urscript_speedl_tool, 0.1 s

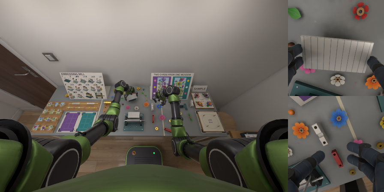R 134 767 418, 0 100 2, 93 1 -36, 36, tips 0 -27 145, 12 26 147, -12 26 146. L -131 862 536, 0 100 0, 94 0 35, 105, tips 0 61 146, 12 -61 147, -12 -61 147. Base. Head 0 57. Camera 938, 0 84 54, 100 0 0

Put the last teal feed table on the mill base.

speedl(in_tool([0.118, 0.233, 0.011, 0.07, 0.19, -0.13]), a=5) # right
rq_move(182) # right
set_thumb([0.000, 0.000, 0.000]) # right
set_index([0.000, 0.000, 0.000]) # right
set_middle([0.000, 0.000, 0.000]) # right
speedl(in_tool([-0.198, -0.043, -0.261, 0.00, -0.02, 0.24]), a=5) # left
rq_move(72) # left
set_thumb([0.000, 0.000, 0.000]) # left
set_index([0.000, 0.000, 0.000]) # left
set_middle([0.000, 0.000, 0.000]) # left
set_base([0.000, 0.000, 0.00])
set_head([0.00, 0.00])
